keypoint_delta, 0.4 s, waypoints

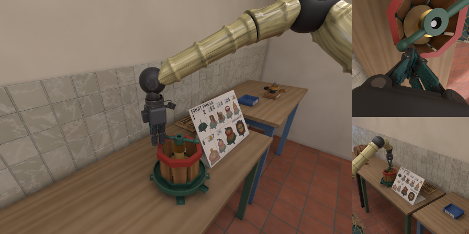R -75 359 509, 1 100 0, 38 -1 -93, 0. Base. Camera 575, -1 45 89, 100 2 0

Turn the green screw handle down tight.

R548501573495500504499500496 B500500500
